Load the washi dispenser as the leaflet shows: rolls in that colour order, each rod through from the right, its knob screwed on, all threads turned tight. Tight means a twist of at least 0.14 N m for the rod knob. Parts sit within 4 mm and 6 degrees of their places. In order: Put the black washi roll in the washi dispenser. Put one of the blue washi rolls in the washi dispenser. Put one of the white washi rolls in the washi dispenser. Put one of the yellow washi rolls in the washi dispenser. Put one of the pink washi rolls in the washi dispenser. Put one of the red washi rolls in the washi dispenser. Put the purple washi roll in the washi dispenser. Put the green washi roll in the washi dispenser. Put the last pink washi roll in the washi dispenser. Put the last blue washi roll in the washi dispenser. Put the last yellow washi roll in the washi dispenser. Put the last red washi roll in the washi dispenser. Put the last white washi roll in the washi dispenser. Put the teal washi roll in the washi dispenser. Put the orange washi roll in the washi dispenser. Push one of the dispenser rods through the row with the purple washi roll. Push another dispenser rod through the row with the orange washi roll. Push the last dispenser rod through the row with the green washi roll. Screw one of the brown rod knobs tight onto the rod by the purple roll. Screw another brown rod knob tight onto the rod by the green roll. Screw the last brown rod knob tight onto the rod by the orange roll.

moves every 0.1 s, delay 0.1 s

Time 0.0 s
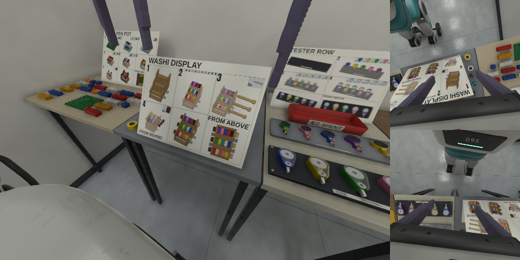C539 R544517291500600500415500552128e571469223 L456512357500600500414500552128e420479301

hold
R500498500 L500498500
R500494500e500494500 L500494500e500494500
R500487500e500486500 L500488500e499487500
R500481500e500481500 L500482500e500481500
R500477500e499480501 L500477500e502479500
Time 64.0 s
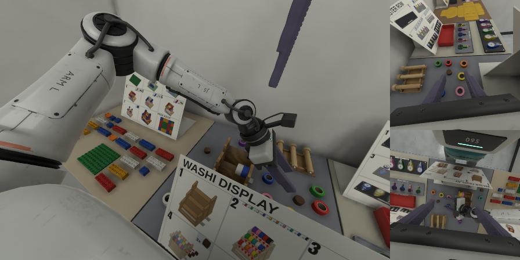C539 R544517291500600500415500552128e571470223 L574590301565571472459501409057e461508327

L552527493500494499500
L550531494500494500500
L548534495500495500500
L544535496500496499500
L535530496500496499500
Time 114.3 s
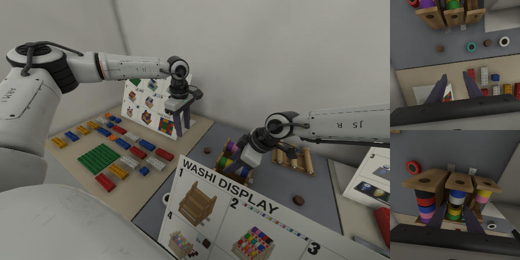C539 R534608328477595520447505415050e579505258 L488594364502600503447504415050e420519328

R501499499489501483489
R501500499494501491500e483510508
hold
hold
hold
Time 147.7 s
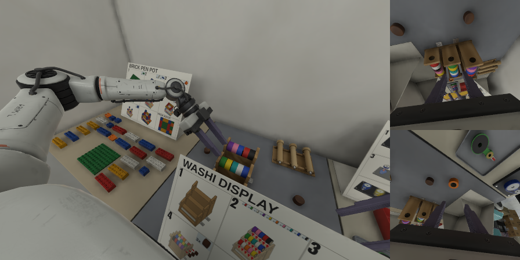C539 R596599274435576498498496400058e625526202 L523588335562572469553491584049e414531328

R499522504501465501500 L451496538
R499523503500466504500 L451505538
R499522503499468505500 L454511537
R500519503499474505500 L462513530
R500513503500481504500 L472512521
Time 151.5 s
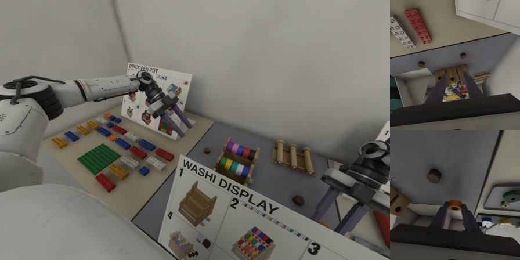C539 R592616278449574455572507431041e610534242 L493591360562572468553491584049e404535323

R465462518528482509500
R464466518529481509500
R464469518529481508500 L500500500
R463475519529480507500
R463482519529480506500
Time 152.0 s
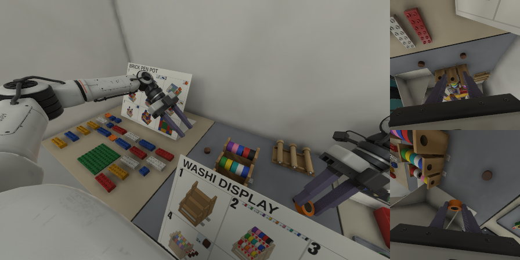C539 R574596287450584480586545474041e616521228 L493591360562572468553491584049e404535323

R464489519529480504500
R464495518529480502500e503500493
R464500518530480501500
R464504519530480500500
R464510519530481499500
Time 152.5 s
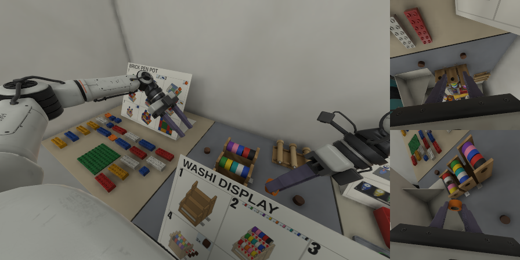C539 R554590298449585509582546535041e618520224 L492591360562572468553491584049e404535323

R464514519530481498500
R465516518530481497500
R466516517528482497500
R471514513523486498500e497511510
R479511509517490498500e497507508
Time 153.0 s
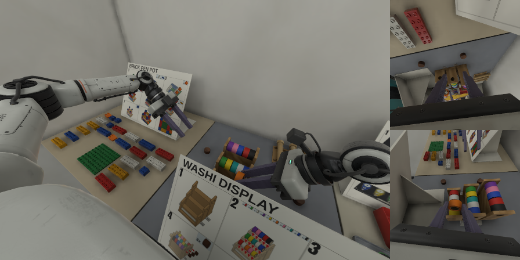C539 R534597308445576535561509578041e618528228 L492591360562572469553491584049e404535323

R490507504509494499500e498505505 Le500496499
R497503501
hold
hold
hold
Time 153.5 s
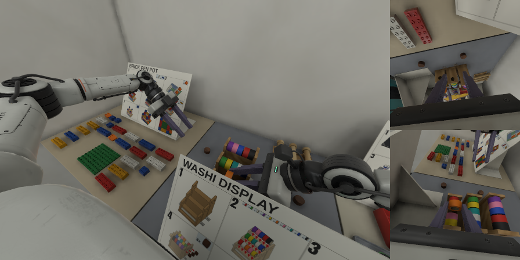C539 R528599311442571541553495585041e617530230 L492591360562572468553491584049e404534323

hold
R501501499501500500500
R501503499501500501500
R500511499
R500518501
R500523500
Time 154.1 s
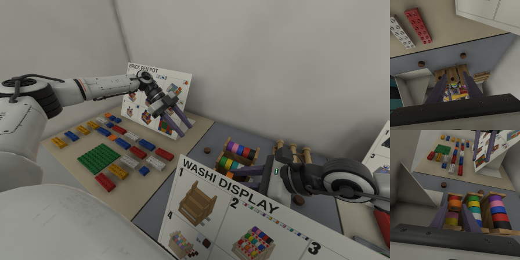C539 R529602310442570541553495585041e617532230 L492591360562572469553491584049e404534323

R501523500
R501519500
R501513500500500499510
R502510500499500499509
hold
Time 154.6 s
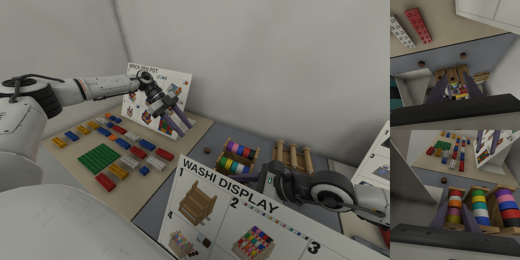C539 R529611311441569542553494585041e617537232 L493591360562572469553491584049e404534323

R502508499
hold
hold
hold
hold
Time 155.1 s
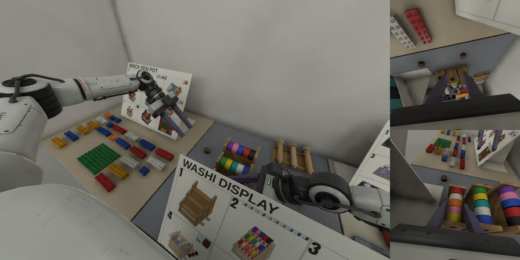C539 R529613310442570541553495585050e616537232 L492591360562572468553491584049e404534323

hold
Re498491503
Re494478508
Re491471511
Re490474511
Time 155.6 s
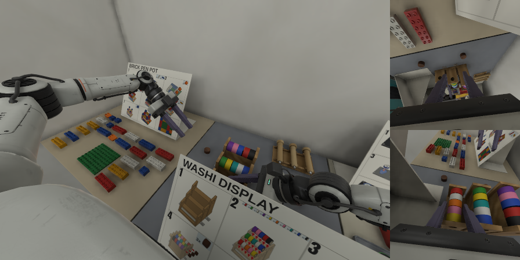C539 R529613310442570541553495585050e615533234 L492591360562572469553491584049e404534323

Re489475510
Re490481508
Re492486506
Re493487505
Re493489505
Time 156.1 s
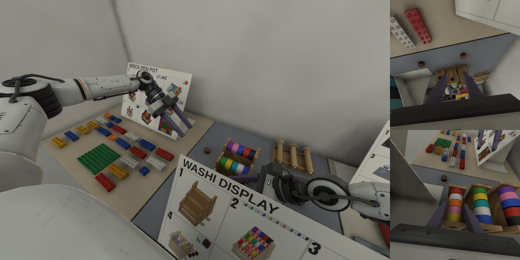C539 R529613310442570541553495585050e609520239 L492591360562572469553491584049e404534323

hold
Re497495502
hold
hold
hold
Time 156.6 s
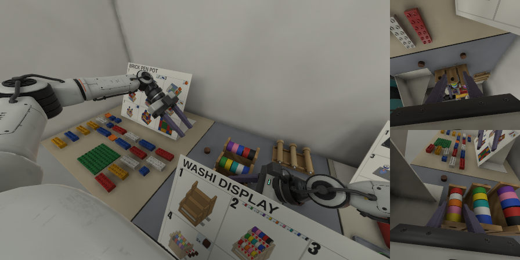C539 R529613310442570541553495585050e608518240 L492591360562572469553491584049e404534323

R502487498
R506473496501499499490
R516465497503494494500
R527465500505489487500
R536470504507483480500e497471482
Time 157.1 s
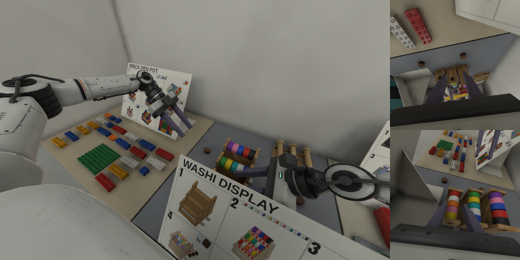C539 R534601309444573540547488587041e609511234 L492591360562572468553491584049e404534323

R543476508509479476500e495476487
R548481512510477474500
R550486515509476473500
R552494521507475474500e501507505
R555502526505475475500
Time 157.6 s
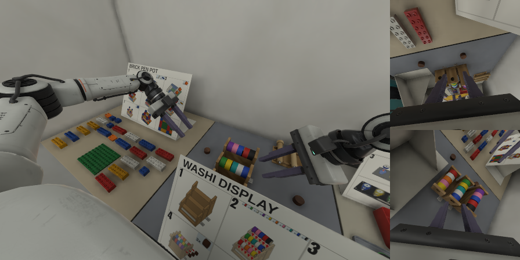C539 R559590315467588535497462593040e607500228 L492591360562572469553491584049e404534323

R556510529504477476500
R553514531503478477500
R551518532502479479500
R550521533501480481500
R549523534501481481500e486524529
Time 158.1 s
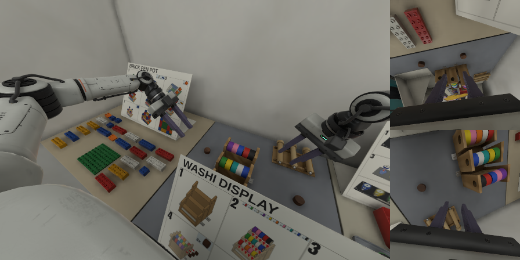C539 R589597331491595530444471578040e606510238 L492591360562572469553491584049e404534323

R548523534501482482500e483525529
R546523534501482482500e482532529
R544523533501483483500e481540528
R536521528500486486500
R527515521501490489500
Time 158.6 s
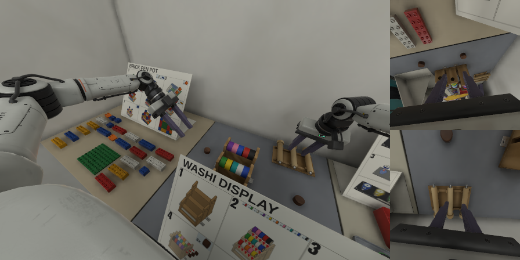C539 R614609347511595529416493553040e597527254 L492591360562572469553491584049e404534323

R514508513501495494500
hold
R500500502501500499500
R500500501
hold
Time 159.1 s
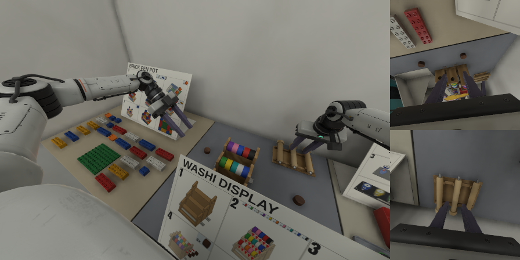C539 R619611352516594530412499547040e591536259 L492591360562572469553491584049e404534323

hold
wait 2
R499500500
hold
hold
R501514501
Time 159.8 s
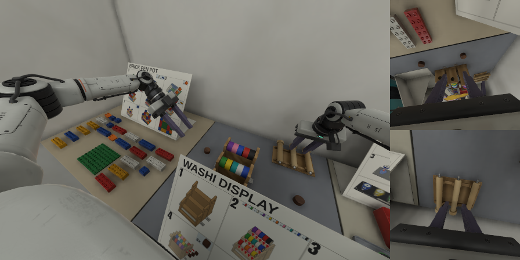C539 R619612352516594530412500547040e591535259 L492591360562572468553491584049e404534323

R501527501
R500528501
R501520501
R500511500500500499500
hold
